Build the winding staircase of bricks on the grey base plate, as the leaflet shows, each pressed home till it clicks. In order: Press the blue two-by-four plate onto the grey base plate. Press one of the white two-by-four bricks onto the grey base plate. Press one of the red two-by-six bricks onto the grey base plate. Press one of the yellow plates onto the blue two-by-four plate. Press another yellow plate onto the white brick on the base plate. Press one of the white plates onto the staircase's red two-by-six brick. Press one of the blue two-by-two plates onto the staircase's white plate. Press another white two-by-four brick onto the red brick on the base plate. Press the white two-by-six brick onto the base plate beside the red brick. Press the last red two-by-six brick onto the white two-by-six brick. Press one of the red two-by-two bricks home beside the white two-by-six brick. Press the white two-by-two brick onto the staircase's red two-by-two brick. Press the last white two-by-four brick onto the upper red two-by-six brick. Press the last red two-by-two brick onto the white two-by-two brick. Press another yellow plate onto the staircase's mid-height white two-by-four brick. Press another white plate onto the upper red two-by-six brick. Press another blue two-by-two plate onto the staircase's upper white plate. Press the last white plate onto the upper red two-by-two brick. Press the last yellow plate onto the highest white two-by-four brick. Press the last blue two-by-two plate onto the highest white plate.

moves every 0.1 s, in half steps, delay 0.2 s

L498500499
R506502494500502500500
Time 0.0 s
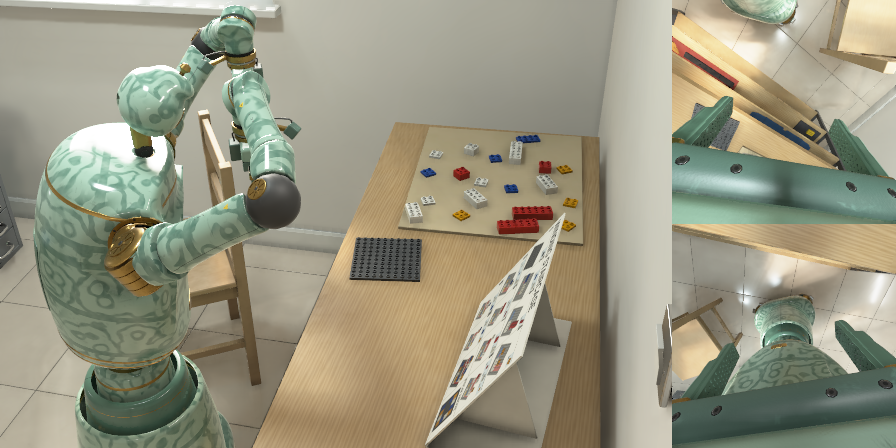C534 R451719609500600499515500401110e465681540 L441711679500600500485500599110e413688739

R515504486500504500500 L500498500
R534510469500508500500
R553518450500514500500
R565520433500518500500
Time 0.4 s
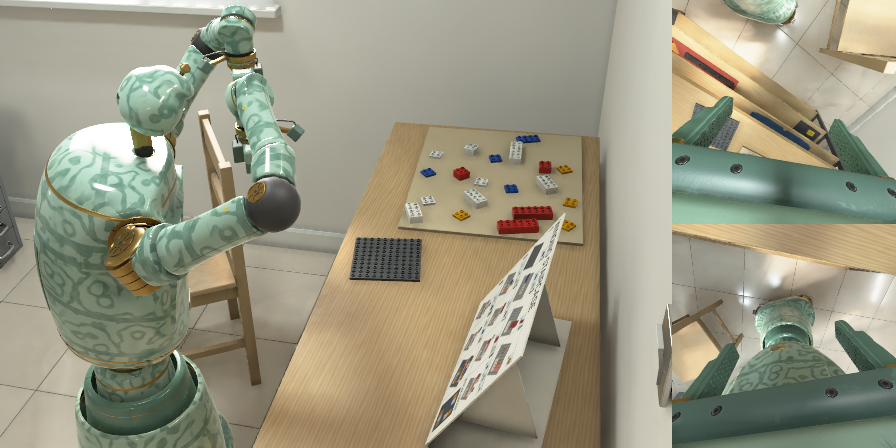C534 R455721606500600499512500401110e465682536 L441710679500600500485500599110e413688739

R565520425500520500500
R561518419501520498500
R554518415499518497500
R550516409498518499500
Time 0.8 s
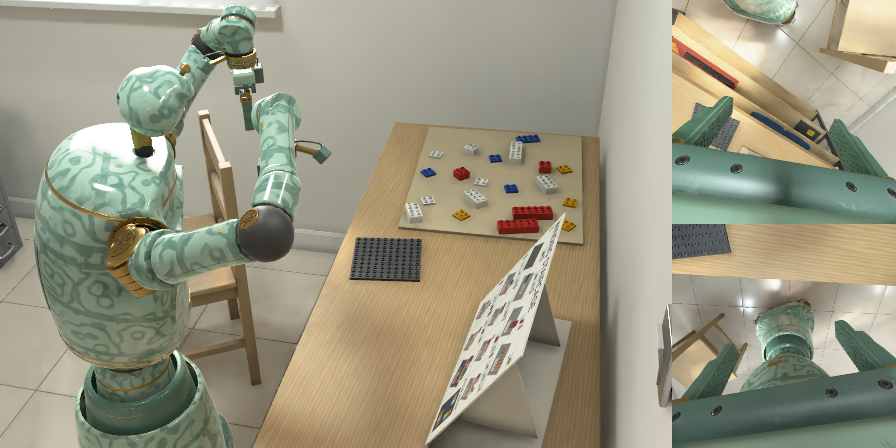C534 R470726588499600500496500400110e461688520 L441710679500600500485500599110e413688739

R544514407498520499500
R535512404499520497500
R529510400499518497500
R522508398500518500500
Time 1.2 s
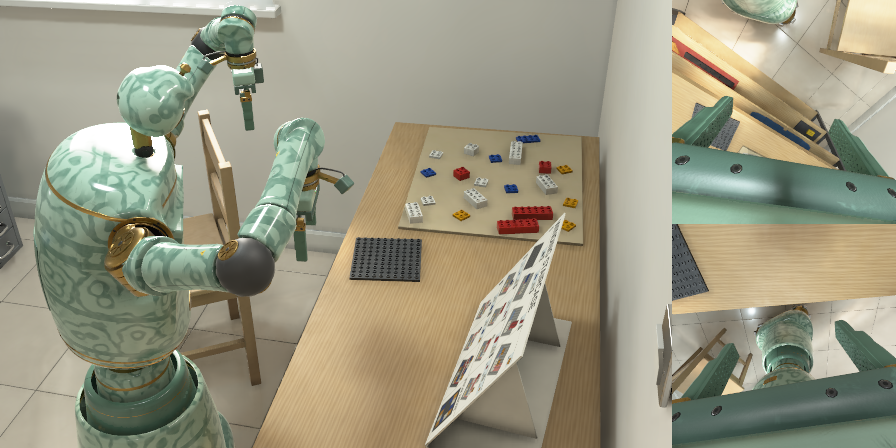C534 R478729571499600500484500401110e453693505 L441710679500600500485500599110e413688739

R516508398500520500500
R510506396498518499500
R502504395498518499500
R495502397498518499500
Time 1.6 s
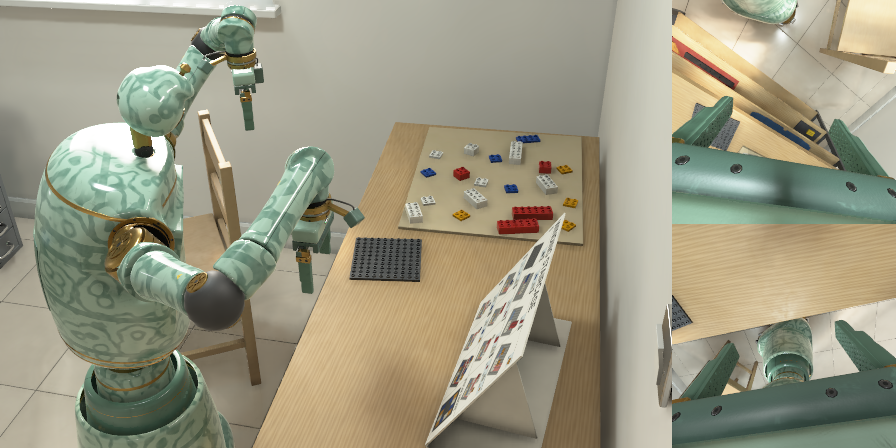C534 R481731546499600500470500405110e441698493 L441710679500600500485500599110e413688739

R489502401498518499500
R487500420498514499500
R489498446498510499500
R493498470
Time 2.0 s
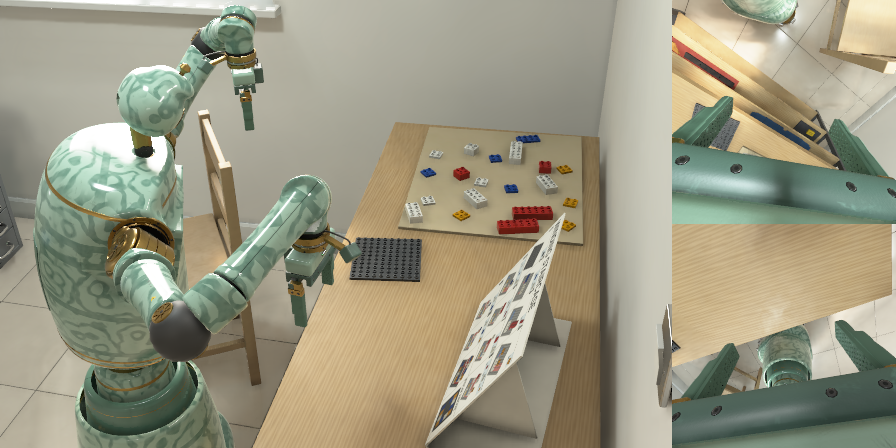C534 R479732527500600501459500409110e429705485 L441710679500600500485500599110e413688739

hold
hold
hold
R498498499
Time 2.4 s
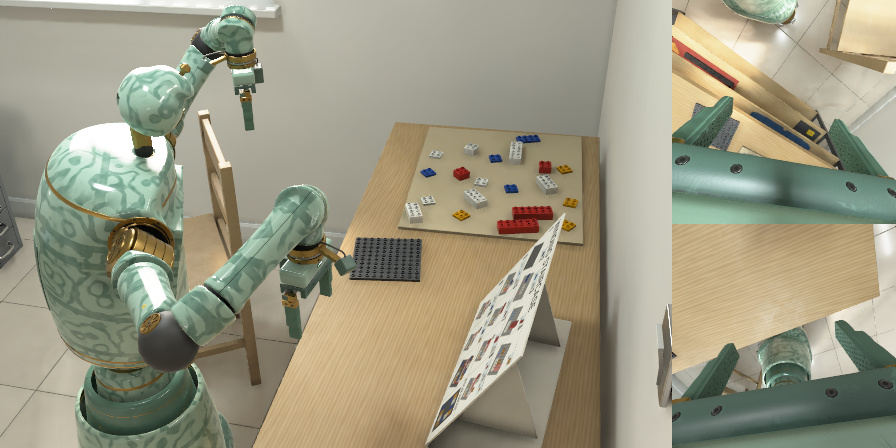C534 R479732525500600500458500409110e427706484 L441710679500600500485500599110e413688739

hold
B502502498
B504506494
B507509489
B510513485
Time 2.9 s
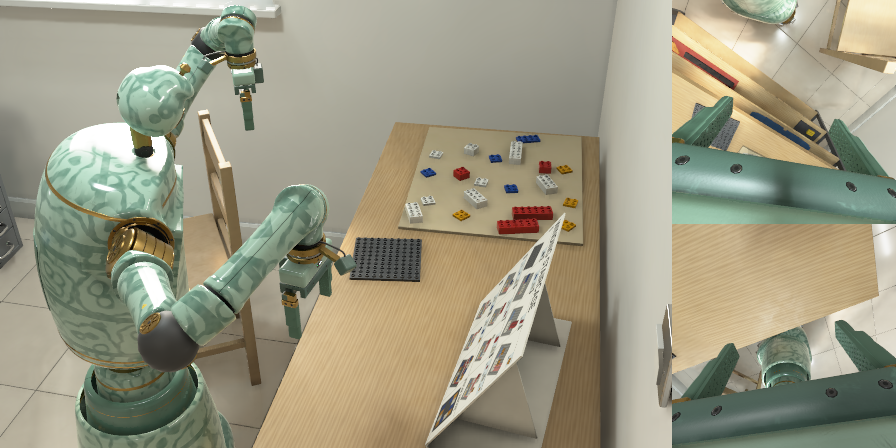C534 R478732525500600500457500410110e426706484 L441710679500600500485500599110e415688740

B514516480
B516519476
B518523473
B521525470
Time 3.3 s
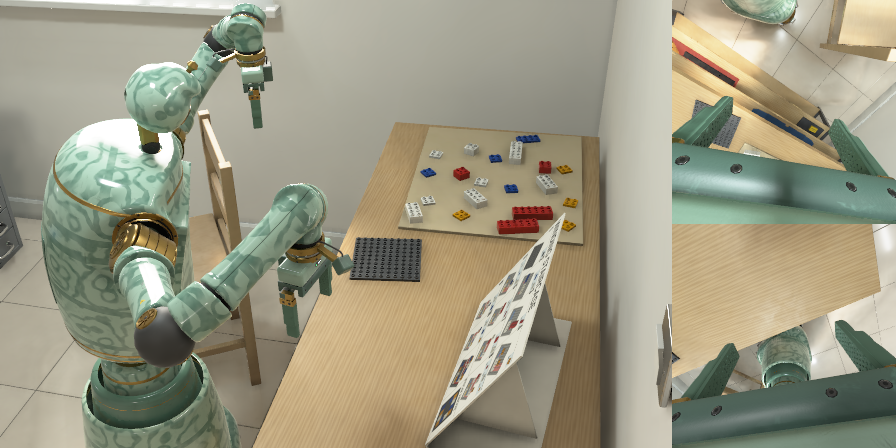C534 R478732526500600500452500412110e424706488 L450710682500600500491500600110e427688744

B523528467
B525530465
B527532462
B528533460
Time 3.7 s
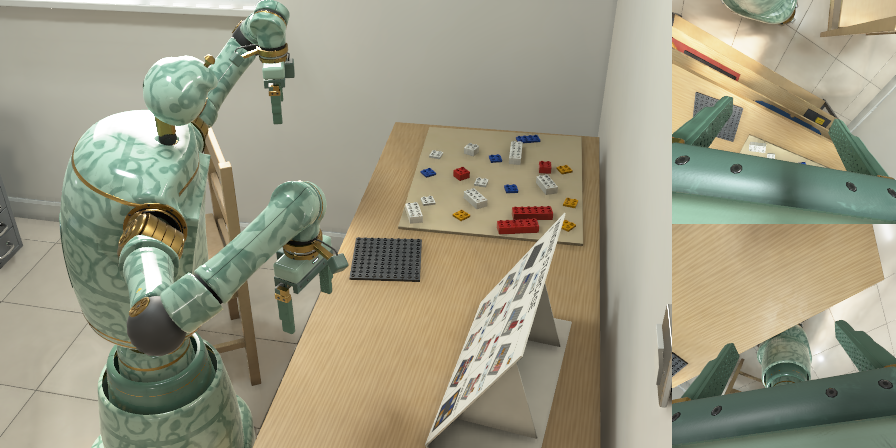C534 R477732528500600500444500417110e420706496 L464710686500600500501500600110e447688750

B528534459
B529535458
B530535458
B530534459
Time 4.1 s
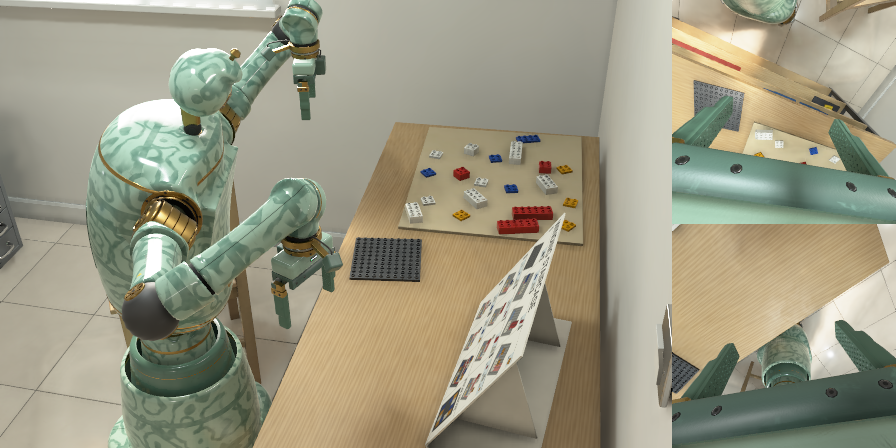C534 R476732531500600500434500425110e415706506 L483710689500600500513500599110e473688754

B529534458
B528533460
B527532462
B525531463
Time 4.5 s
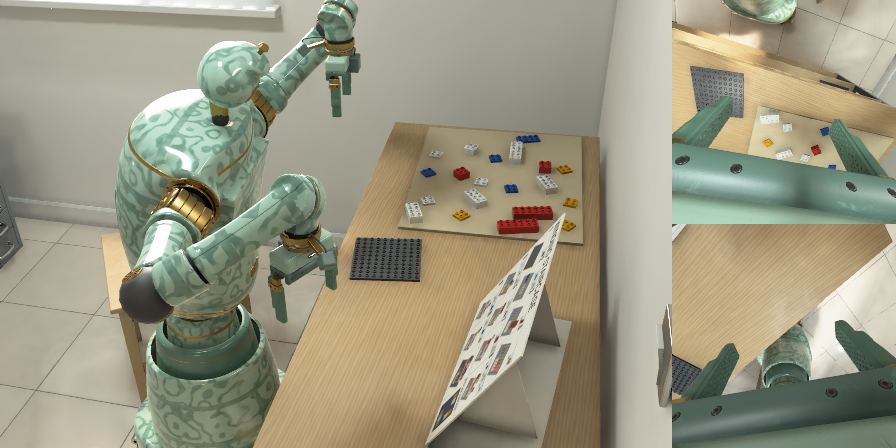C534 R476732533500600500426500433110e413706516 L502710690500600500525500597110e500688756

B523529466
B522526469
B520523472
B517521475
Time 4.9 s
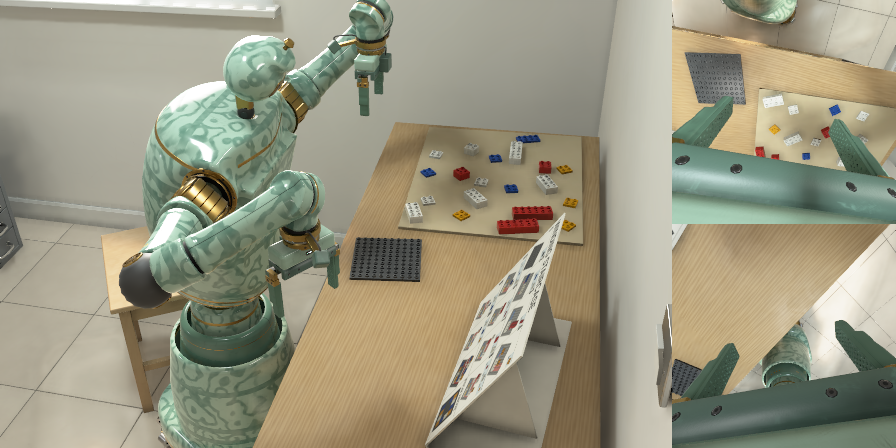C534 R476732536500600500420500440110e411706525 L516710689500600500534500594110e523688755

B514518479
B512515483
B509511487
B505507492
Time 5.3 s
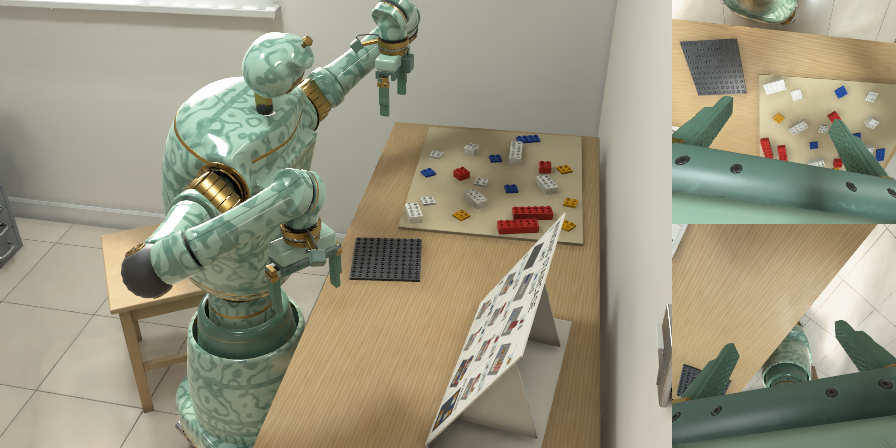C534 R476731537500600500416500446110e411706531 L528710688500600500541500591110e537688753

B502503496
hold
hold
hold
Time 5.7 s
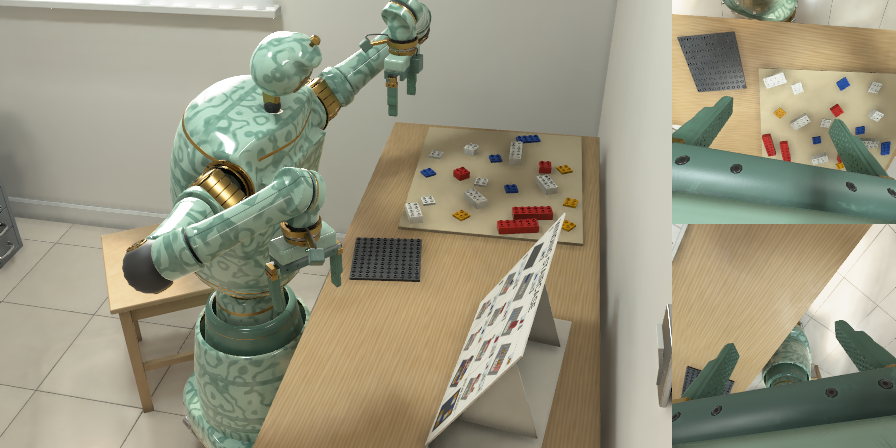C534 R476732538500600500415500448110e410706532 L530710687500600500542500591110e540688752

hold
hold
E501501
E514510
E537528
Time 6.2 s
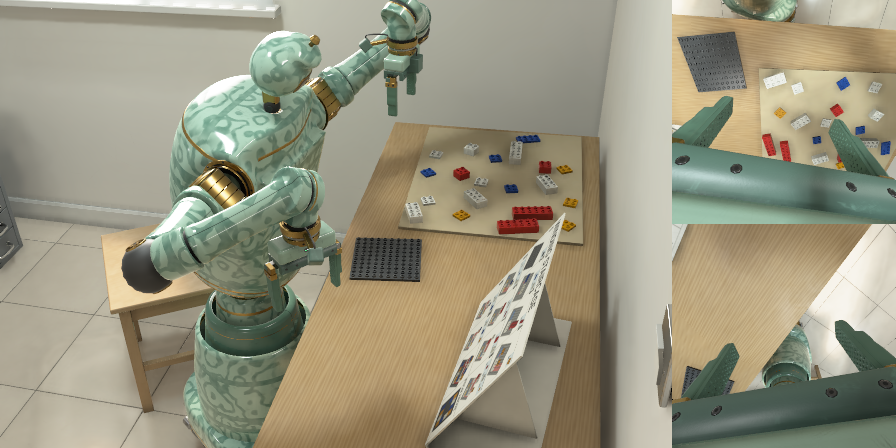C534 R476732538500600500415500448110e410706532 L530710687500600500542500591110e540688752

E561545
E569551
E555540
hold
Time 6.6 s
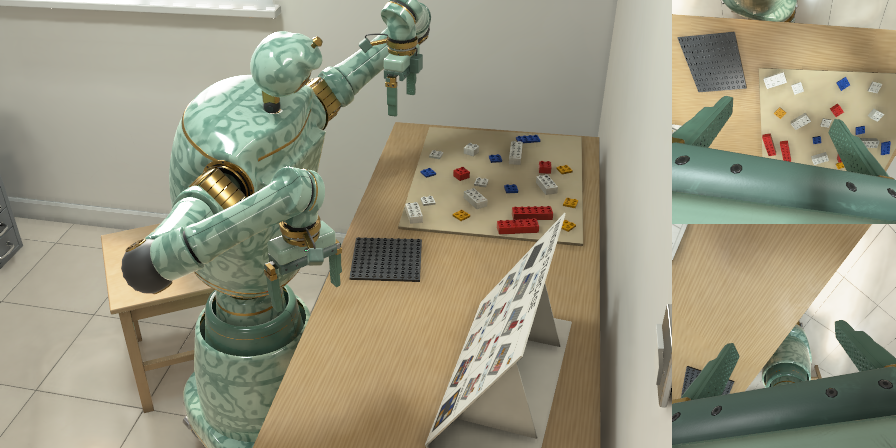C534 R476732538500600500415500448110e410706532 L530710687500600500542500591110e540688752

hold
hold
hold
hold
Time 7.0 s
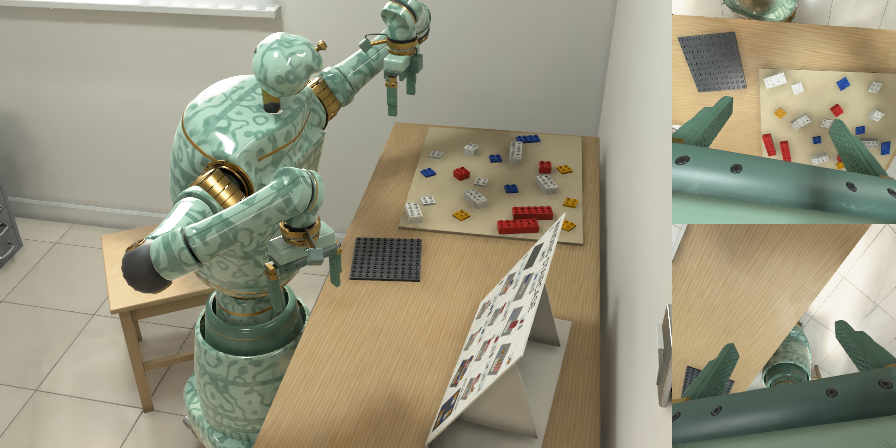C534 R476732538500600500415500448110e410706532 L530710687500600500542500591110e540688752

hold
L509500510500498500500
L521502519500496498500e481494527
L529504527500490498500e472492537
L532504532500482496460e474498537
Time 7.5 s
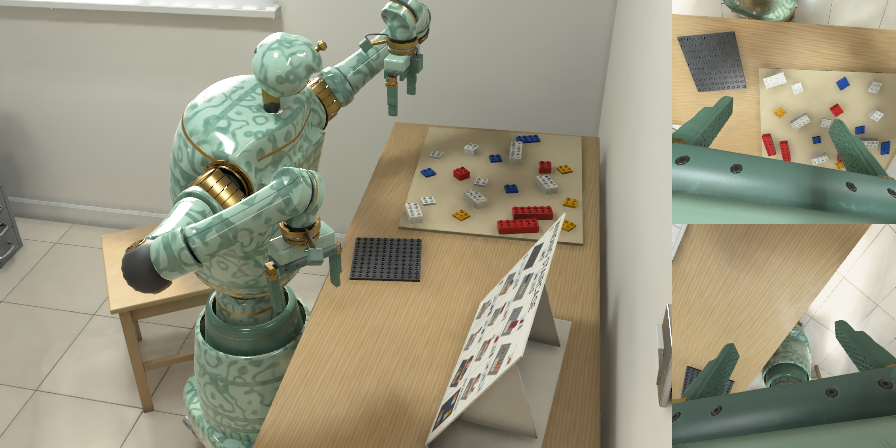C534 R476732537500600500415500448110e410706532 L531711688500600500541500591110e538688755

L532504532500478496460e480506531
L531504528500474496460e487508523
L527504523498472498476
L523502521498472498500
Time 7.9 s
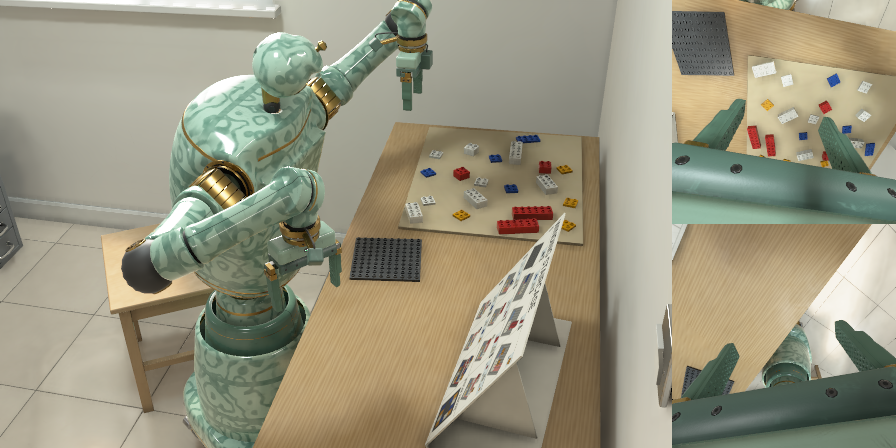C534 R476732538499600500415500448110e410706532 L539712695503600500526499597060e534688761

L521502521500472498500
L523504521500470496500
L523504521500470498500
L521504521500470498500
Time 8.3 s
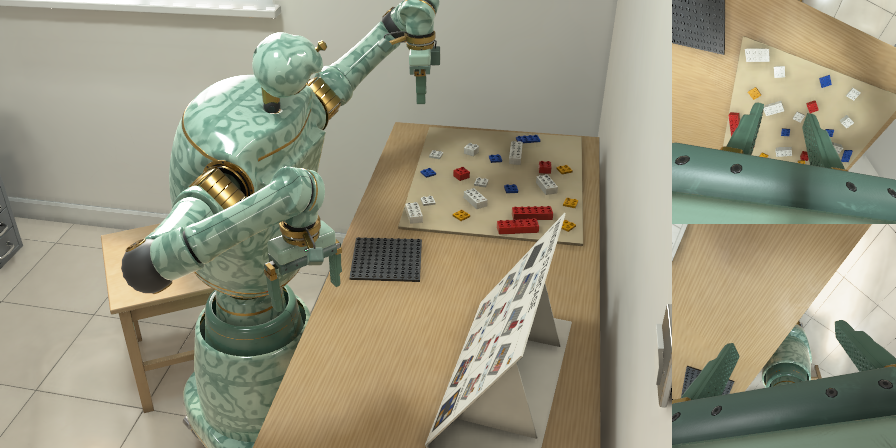C534 R476732538500600500415500448110e410706532 L544713700504600500505500600046e532691765

L521502519498472498500
L523502519498472496500
L523504521498472498500
L521504521498470498500
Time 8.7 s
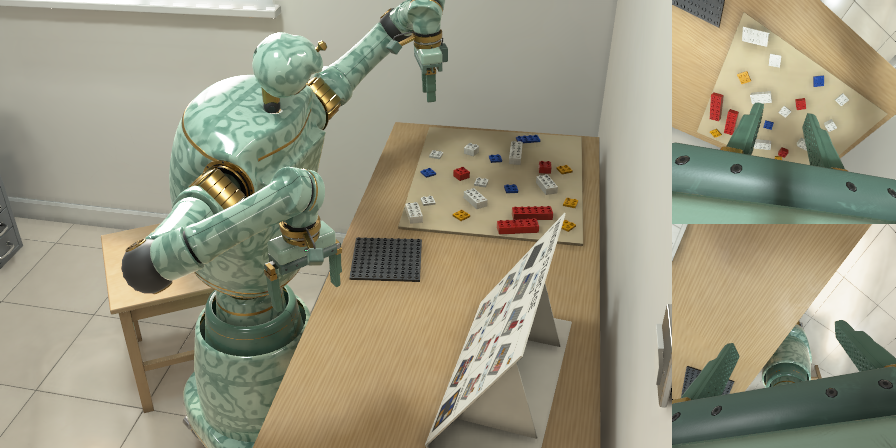C534 R476732538500600500415500448110e410706532 L549713703505600500486501599046e531692767

L521504521498470498500
L521504519500472498500
L521504519500472498500
L523504521498472496500
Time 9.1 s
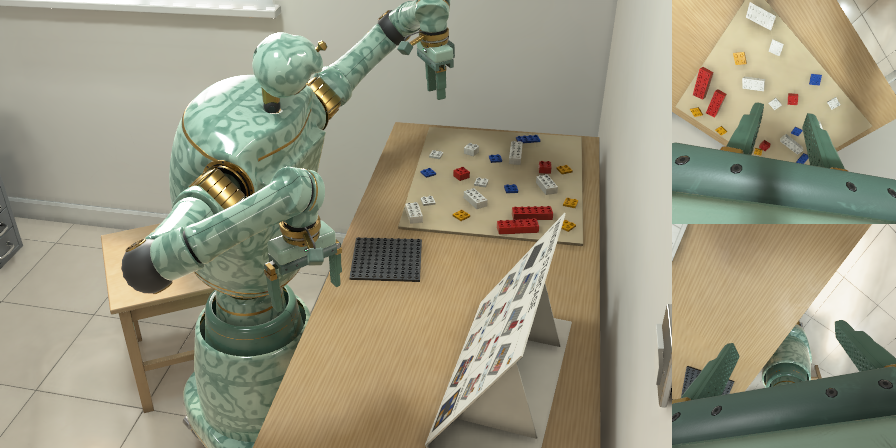C534 R476732538500600500415500448110e410706532 L554714708507600500465503594046e530694770

L523504521498470496500
L523504521498470498500
L523504521498472498500
L521504521498472498500
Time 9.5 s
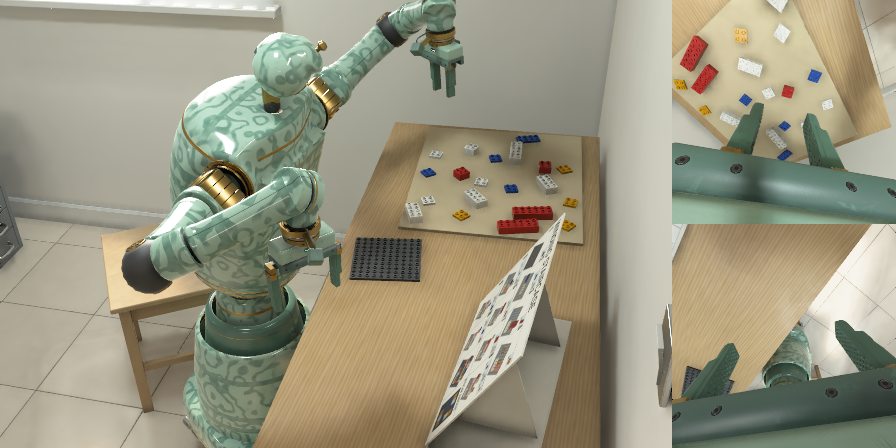C534 R476732538500600500415500448110e410706532 L559715712509600501445504584046e529696771

L521504519498472498500
L521504519496472496500
L523506521496470496500
L523506521498470498500
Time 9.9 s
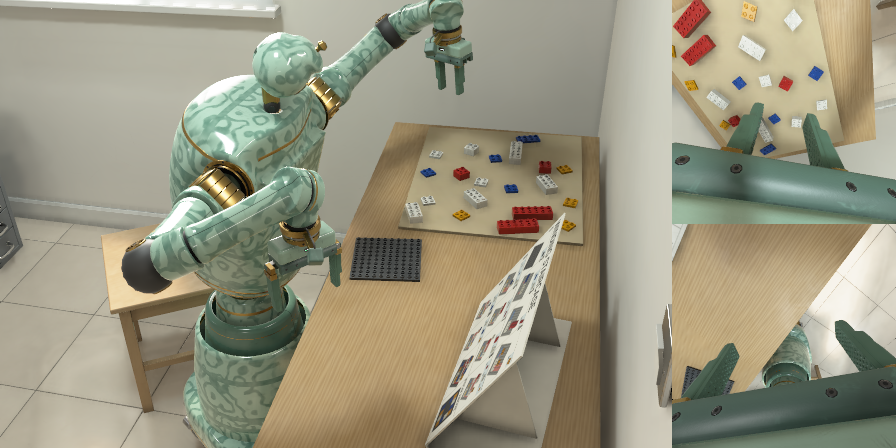C534 R476732538500600500415500448110e410706532 L564716717510600501429506570046e528698773

L521506519498472498500
L521506519498472498500
L523506521496472498500
L523506521496470498500
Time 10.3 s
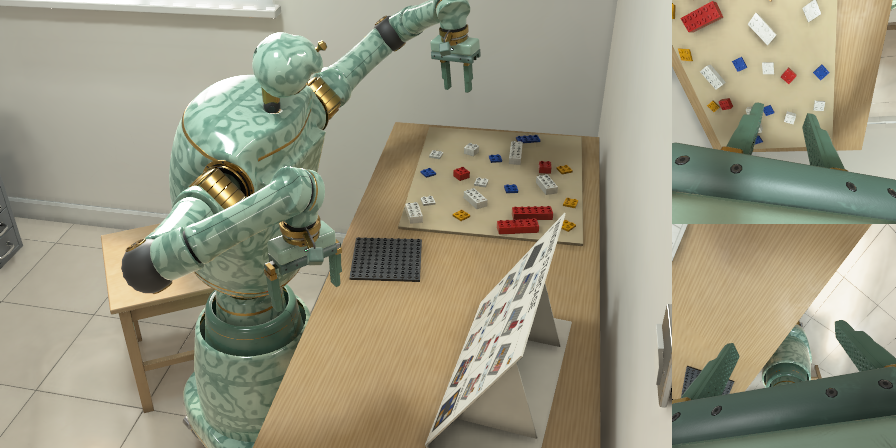C534 R476732538500600500415500448110e410706532 L569718721511599501416509553046e528700774

L523506521496470496500
L521504521498472496500
L521504521496472498500
L523506521496472498500
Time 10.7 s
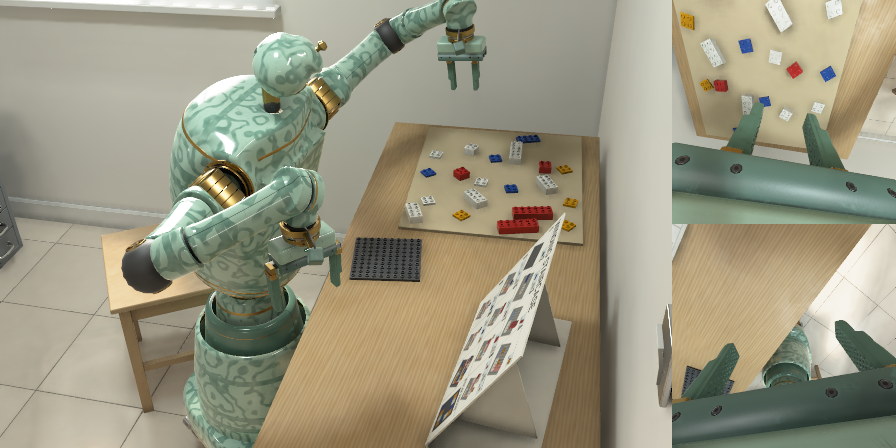C534 R476732538500600500415500448110e410706532 L574719726513599501406513531046e527702775

L523508521496472498500
L521508519496472498500
L521506519496472496500
L523506521498470496500
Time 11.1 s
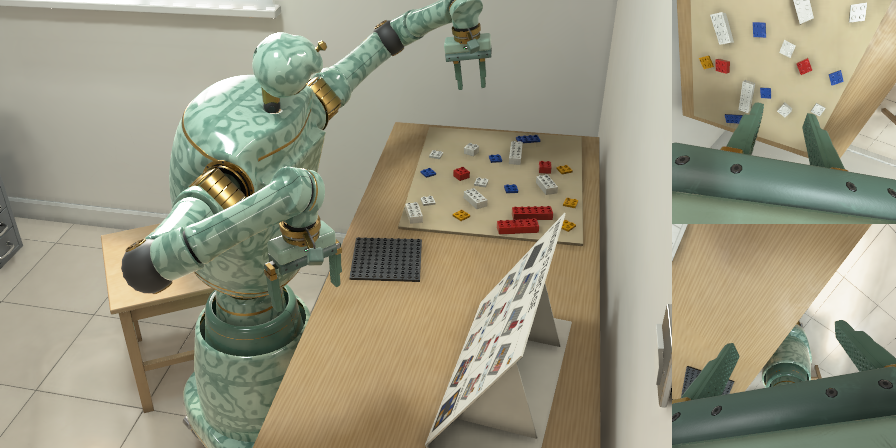C534 R476732538500600500415500448110e410706532 L579721730514599500402514513046e527704776

L523506521496470498500
L523508521496472498500
L521508521496472498500
L521508521496472498500
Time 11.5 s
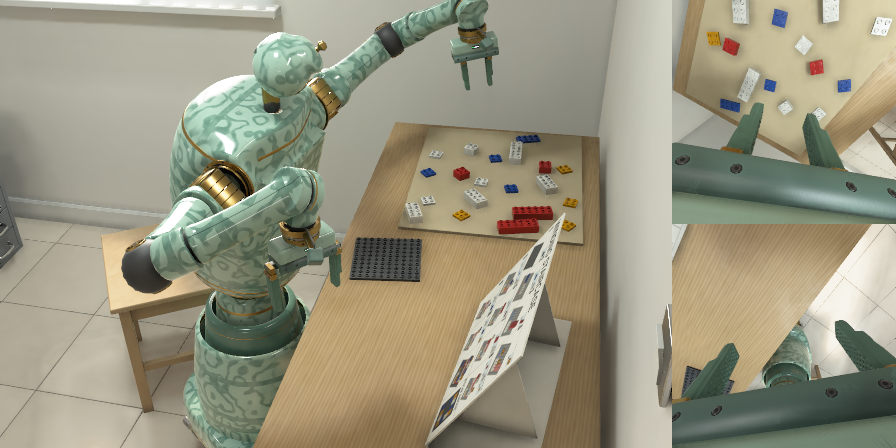C534 R476732538500600500415500448110e410706532 L584723734516599501402516488046e528705776

L521508521496472496500
L523508521496472496500
L523510521494472498500
L521510519494472498500
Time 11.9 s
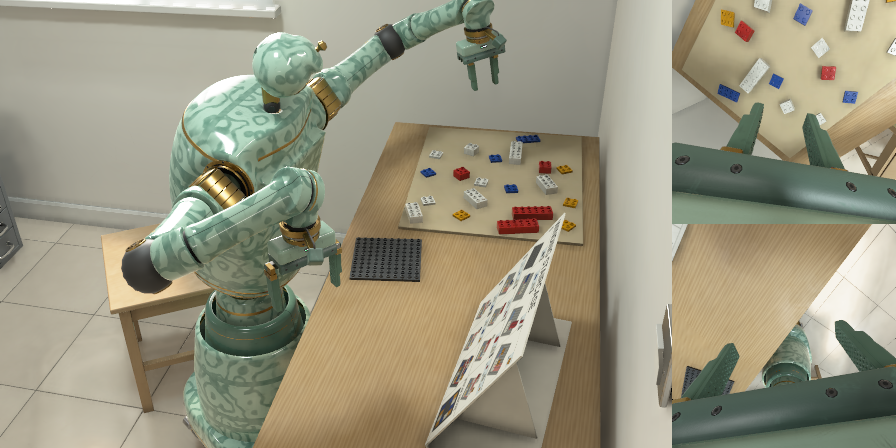C534 R476732538500600500415500448110e410706532 L589725739518598501407517468046e528707776

L521510521496472498500
L521508521496472496500
L523510519494472496500
L523510519494472498500
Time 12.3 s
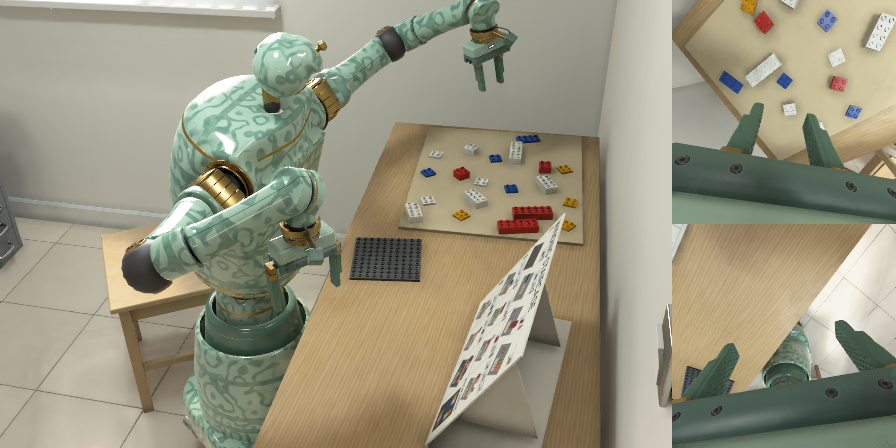C534 R476732538500600500415500448110e410706532 L594727743519598501416517448046e528708776

L521510521494472498500
L521510521496472496500
L521512521496472496500
L521512519494472498500
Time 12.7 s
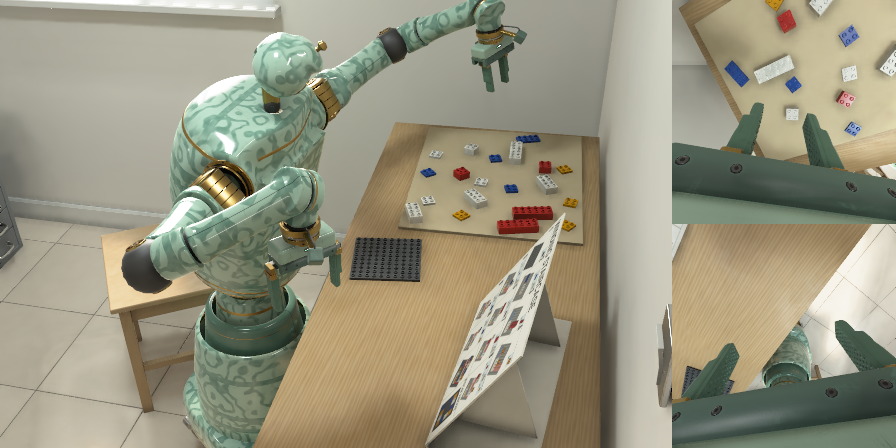C534 R476732538500600500415500448110e410706532 L599729747521598501429516431046e529709776

L523512521494472498500
L523512521494472496500
L521514521494474496500
L521514521494472498500
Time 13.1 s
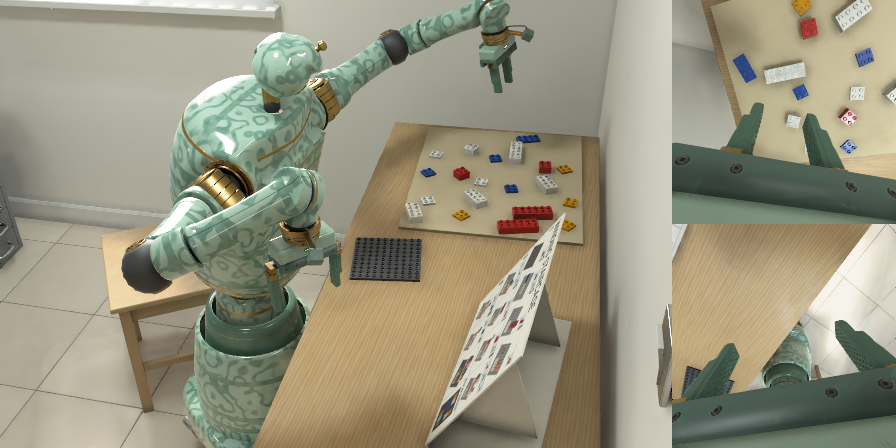C534 R476732538500600500415500448110e410706532 L604732752522597501445514417046e530710775

L521514519494472498500
L521516519494472496500
L521516521494474496500
L521516521494474496500
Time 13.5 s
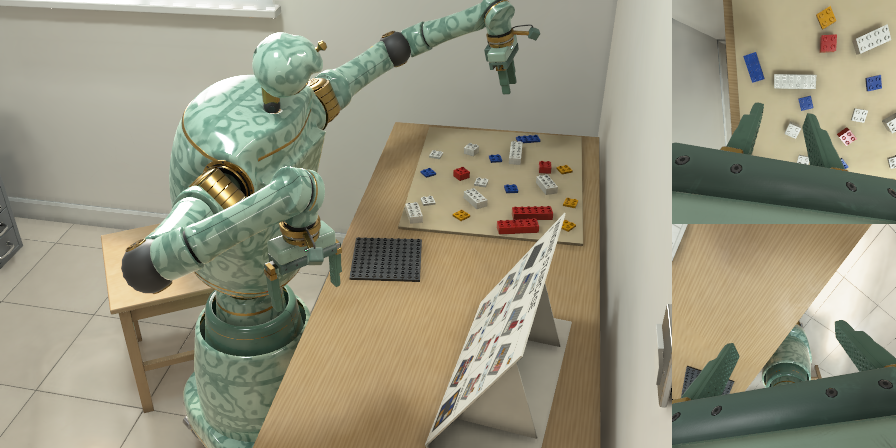C534 R476732538500600500415500448110e410706532 L609736756524597501464510407046e531711774

L521518519494474496500e506498498
L523520519494474496500
L523520521494474496500
L523526523494474498500
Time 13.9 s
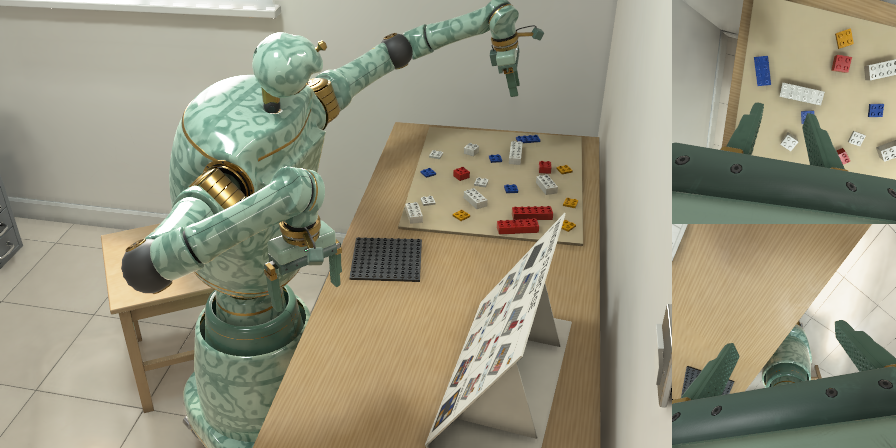C534 R476732538500600500415500448110e410706532 L613740759526597501480507402046e532711773

L525530525494476496500
L529536527494480494500
L533550530496484494500
L536566532496488494500
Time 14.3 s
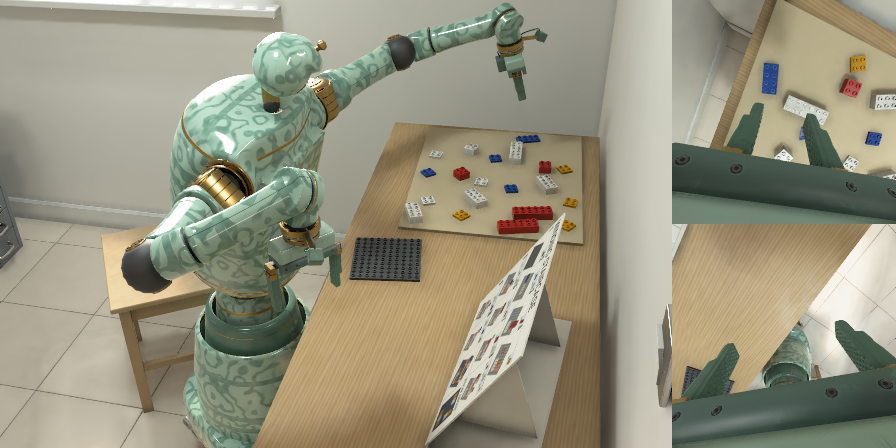C534 R476732538500600500415500448110e410706532 L620747765528596502500502400046e534713772

L533582528498494492500
L525588523500498492500
L515572515502500494500
L506548506
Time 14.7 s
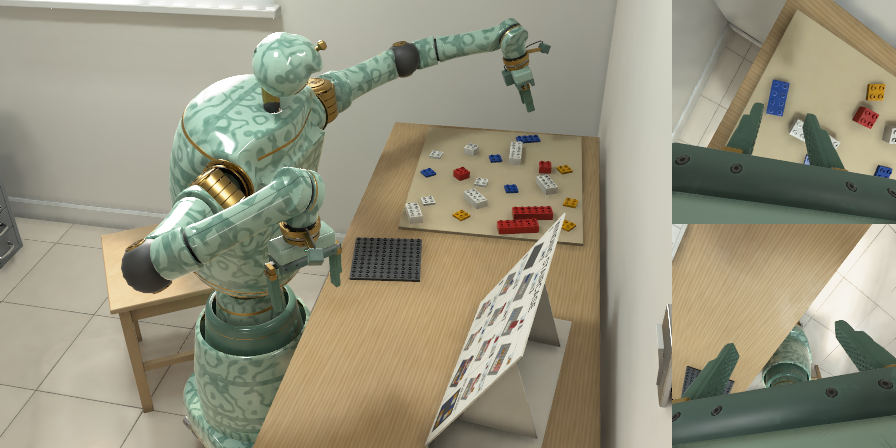C534 R476732538500600500415500448110e410706532 L626764771532595502506500400046e536719770

L500522500500502496500
hold
hold
hold
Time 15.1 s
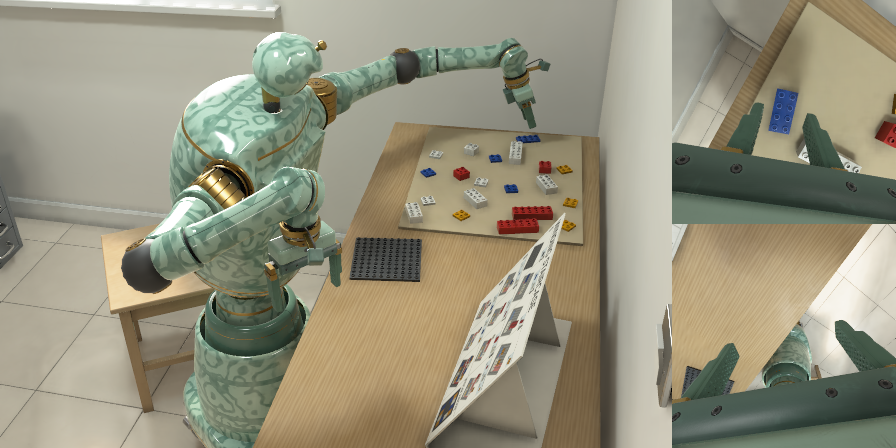C534 R476732538500600500415500448110e410706532 L627770771534594502506500400046e535721770

L502506500
L502512498
L502524496
L502536496
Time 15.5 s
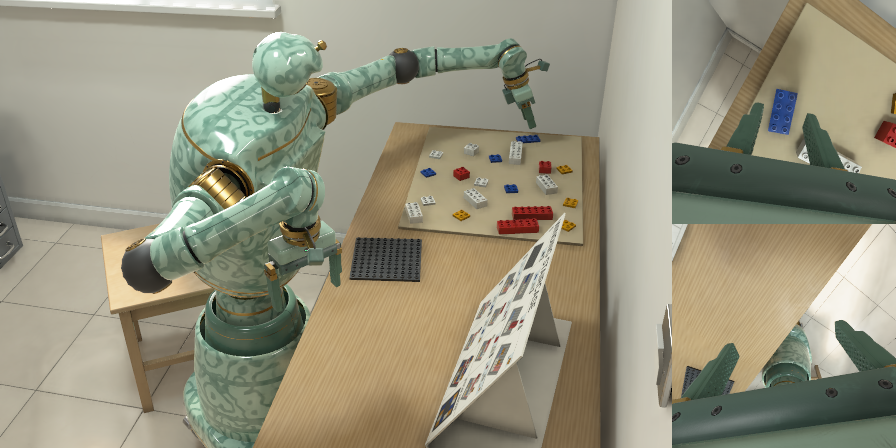C534 R476732538500600500415500448110e410706532 L627771771534594502505500400046e536722770

L500542500
L500540500
L498528500
L498518500
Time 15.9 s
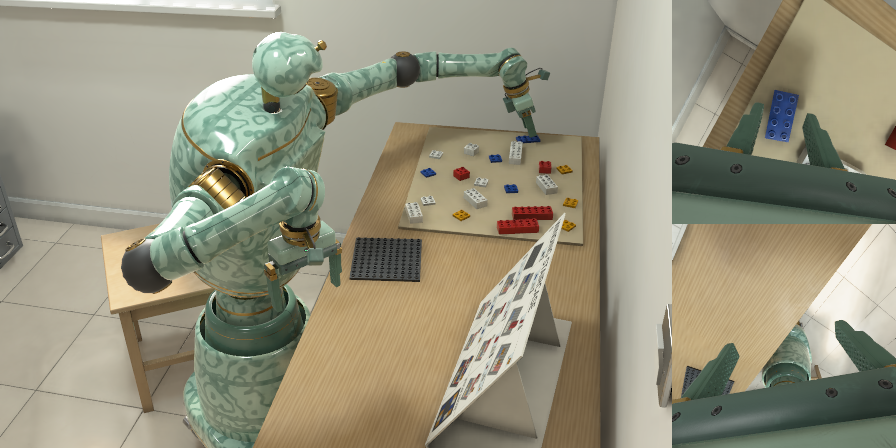C534 R476732538499600500415500448110e410706532 L628779771534594502505500400046e536725769

hold
hold
hold
hold
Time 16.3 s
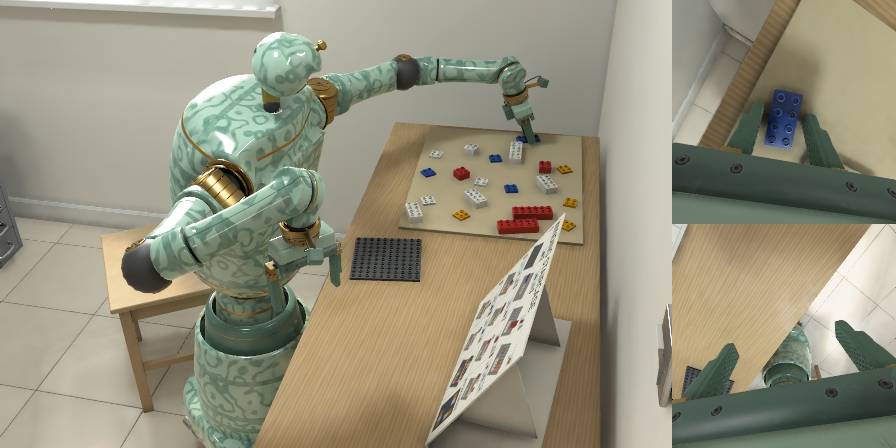C534 R476732538500600500415500448110e410706532 L628783771534594502505500400046e536726769

hold
hold
hold
L500498500500500500474
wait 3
L498490500
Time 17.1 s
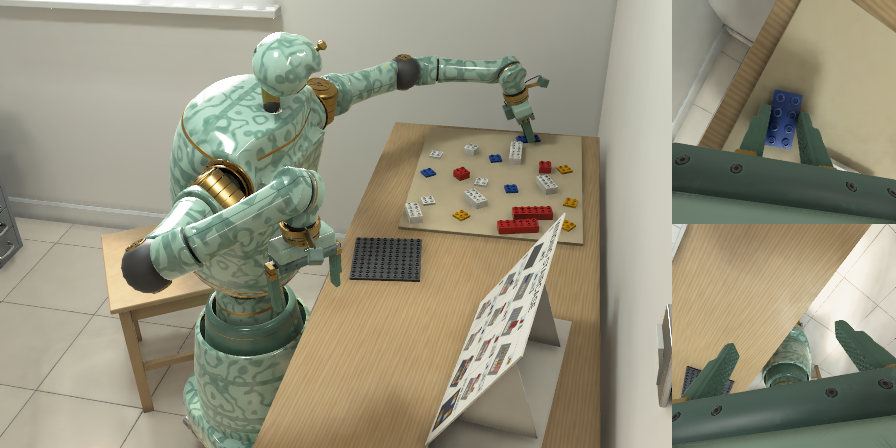C534 R476732538499600500415500448110e410706532 L628783771534594502505500400031e536725769

L498474500
L496458498498500500500
L494446492494500502500
L485448475496504502500
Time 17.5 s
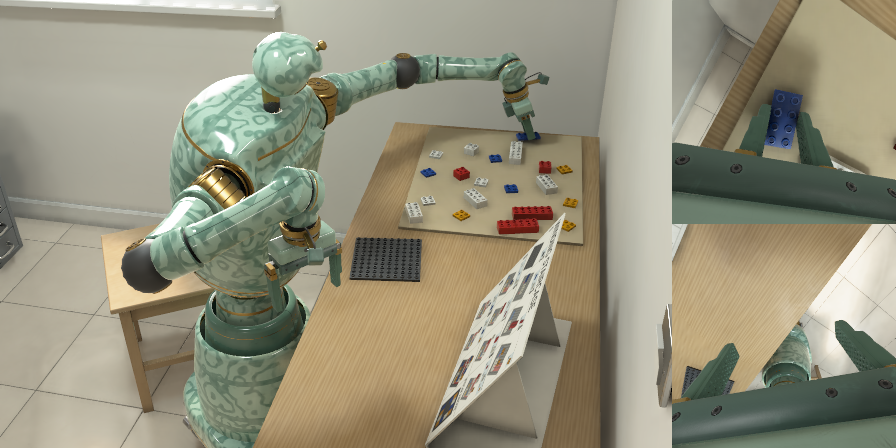C534 R476732538499600500415500448110e410706532 L627776770534594501505499400031e536724770

L470462450498512502500
L461478436502520502500
L458488430502524502500
L460496430502526500500
